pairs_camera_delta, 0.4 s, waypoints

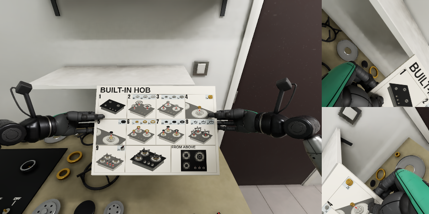R 177 28 493, -94 0 34, 34 -3 94, 0, tips 15 40 124, 19 53 125, 4 52 124, -13 50 121, -26 53 109. L -208 33 491, 92 -3 40, 40 2 -92, 0, tips 16 -38 124, 22 -52 125, 5 -51 123, -12 -48 121, -28 -50 109. Base. Camera 655, 0 -86 -51

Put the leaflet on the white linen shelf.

R: position x=+2 y=-83 z=-54 rotation rx=+0.4 ry=+0.3 rz=-0.4 thumb thumb_x=+0 thumb_y=+21 thumb_z=-9 index index_x=+1 index_y=-17 index_z=-8 middle middle_x=+0 middle_y=-4 middle_z=-2 ring ring_x=+0 ring_y=-3 ring_z=-2 little little_x=-1 little_y=+0 little_z=+0 | L: position x=+2 y=-85 z=-53 rotation rx=-0.1 ry=-0.2 rz=+0.1 thumb thumb_x=+1 thumb_y=-21 thumb_z=-9 index index_x=-1 index_y=+11 index_z=-4 middle middle_x=+0 middle_y=+4 middle_z=-2 ring ring_x=+1 ring_y=+3 ring_z=-1 little little_x=+0 little_y=+1 little_z=+0 | base forward=+0 left=+0 turn_left=+0.0
